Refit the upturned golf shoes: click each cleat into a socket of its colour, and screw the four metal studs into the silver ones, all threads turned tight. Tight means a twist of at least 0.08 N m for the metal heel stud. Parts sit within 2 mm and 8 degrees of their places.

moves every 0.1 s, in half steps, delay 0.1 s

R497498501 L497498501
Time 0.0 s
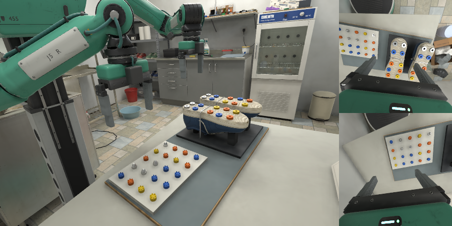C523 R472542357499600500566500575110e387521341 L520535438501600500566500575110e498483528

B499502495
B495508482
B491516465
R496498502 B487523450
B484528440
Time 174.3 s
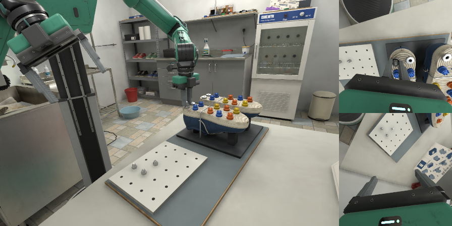C523 R449519349546588490586459529110e353527374 L514567442500600499588500547018e513488532

L503500507503606499500
L503500507501606498500
L503500507501608498500
L503500507501608498500
L503500507501608498500
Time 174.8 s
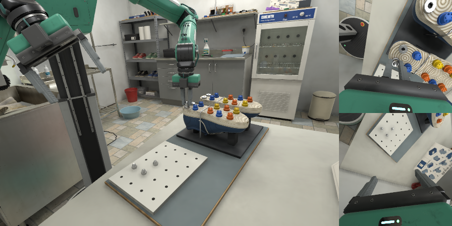C523 R449519349546588490586459529110e353527374 L514567442500600499592500462018e525475526

L505500508502606497500
L504500509502608497500
L504500509501608498500
L504500509503606499500
L504500509504604498500
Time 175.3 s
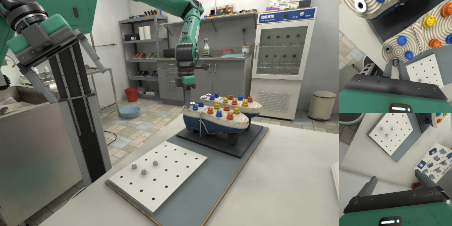C523 R449519349546588490586459529110e353527374 L514568441500600499508499400018e531467522

L504498509502590497500
L504498509502570497500
L504498509504540498500
hold
hold
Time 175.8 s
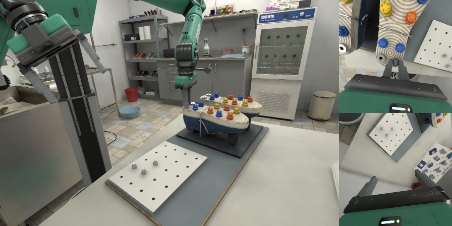C523 R449519349546588490586459529110e353527374 L514568441500600499443499418018e533465520

hold
L499498506501502498514
L496498502501498498500
L496498500500474500500
L495498497500444500500
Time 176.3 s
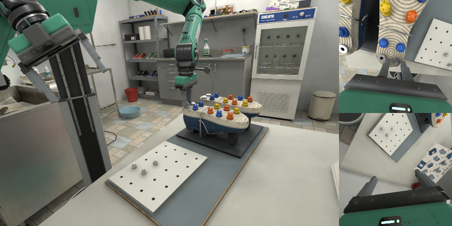C523 R450519349546588490586459530110e353527374 L514568442500600499443499418032e533465520

L497498498500416500500e488520509
L496498500500398500500
L496498502502392501500
L497498501500390500500
L497498501501388498500
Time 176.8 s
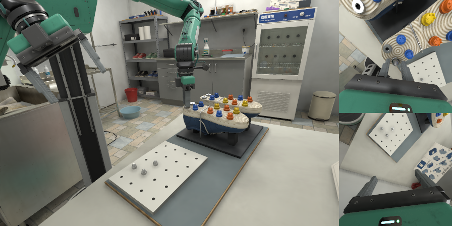C523 R449519349546588490586459529110e353527374 L513568441500600499523499403032e530469522

L497498501500388500500e476532516
L497498501500388500500
L497498501500388500500
L496498500502390501500
L496498500502390501500e455554520
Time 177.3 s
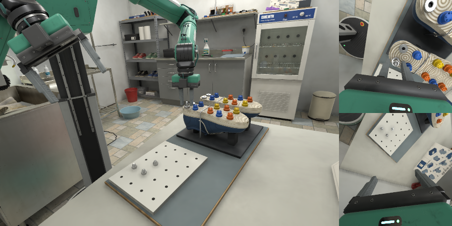C523 R449519349546588490586459529110e353527374 L514567441500600499596500471032e524476526

L497498501500390500500
L496500502500390500500
L496498500500388500500
L496498500500390500500
L496498500500392500500e422574504
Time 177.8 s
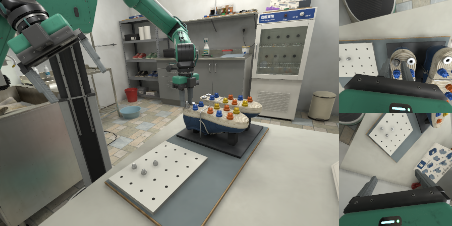C523 R449519349546588490586459529110e353527374 L514567441500600499573501568032e511491532

L498498499502394501500
L496498500502408501500
L496498500501428498500
L497500501501460498500
L500498500500486500500
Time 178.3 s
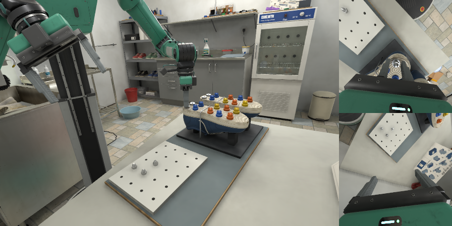C523 R449519349546588490586459529110e353527374 L513567441500600499500501600032e492507531

L498498499
hold
hold
hold
L501498503
L504498505
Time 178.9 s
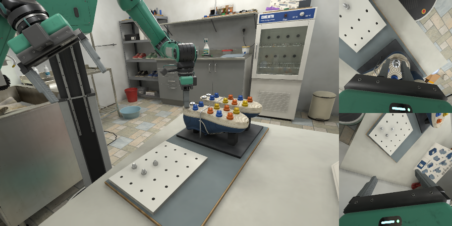C523 R449519349546588490586459529110e353527374 L514568441500600499498501600032e490508531

L504498505
hold
hold
hold
L497498501500500500468
hold
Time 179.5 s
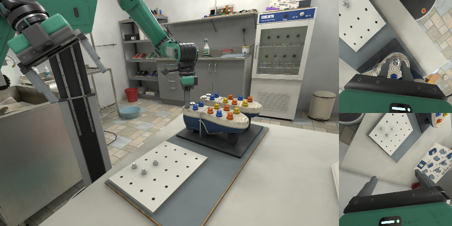C523 R449519349546588490586459529110e353527374 L515568442500600499498501600032e491508531

hold
L497498501
L497498501500514500500
L497498501499540497500
L497498501499570497500
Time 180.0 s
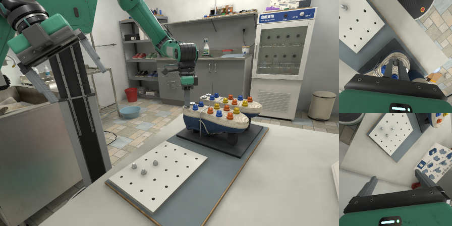C523 R449519349546588490586459529110e353527374 L515568442500600499506501600016e492507531

L497498501500594500500
L497498501500606500500
L497498501498608499500
L497498501498610499500
L496498502499610497500
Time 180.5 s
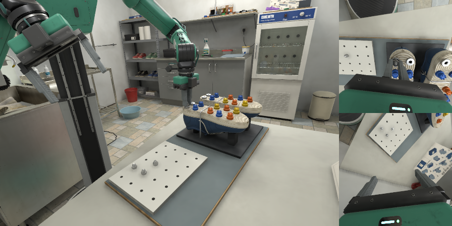C523 R449519349546588490586459529110e353527374 L514568441500600499582501557016e509492532

L496498502499610497500
L496498502500610500500
L496498502501610498500
L496498502501610498500
L499498502500610500500
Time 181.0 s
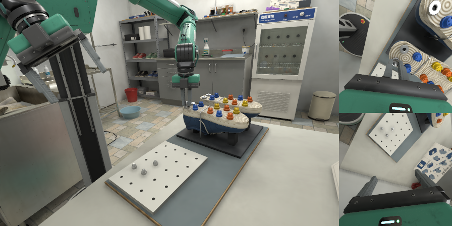C523 R449519349546588490586459529110e353527374 L514568441500600499595499468016e524477527

L499498502500610500500
L499498502501608498500
L499498502499610497500
L499498502498612499500
L499498502500610500500
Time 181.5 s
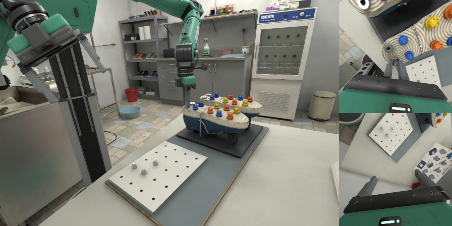C523 R449519349546588490586459529110e353527374 L513568441500600499512499401016e530469522

L499498502501610498500
L499498502499612497500
L499498502498600499500
L500498500500582500500
L500498500500556500500
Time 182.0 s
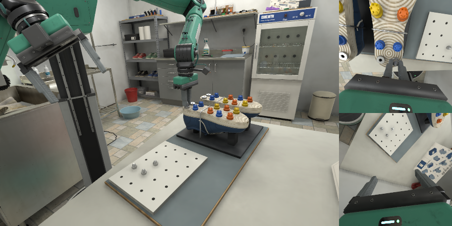C523 R449519349546588490586459529110e353527374 L513568441500600499425499434016e533465519

L498498499500526500500
hold
hold
L498498499498500499512
hold
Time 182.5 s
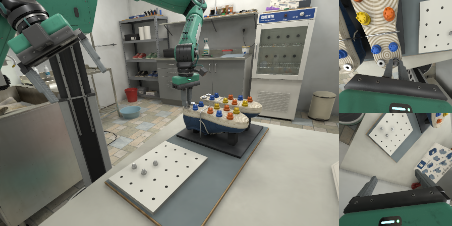C523 R449519349546588490586459529110e353527374 L513568442500600499414499449016e534465518

hold
hold
L496498502500494500500
L496498502500472500500
L497496501500446500500
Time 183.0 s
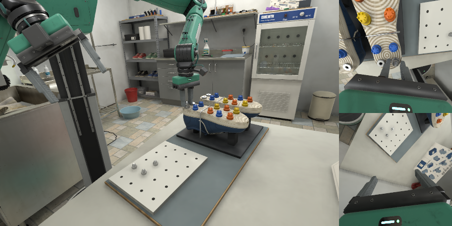C523 R449519349546588490586459529110e353527374 L514568441500600499416499445028e534464519

L497498501500422500500e490516508
L497498501500404500500
L496498502500396500500
L497498501500394500500
L497498501500394500500
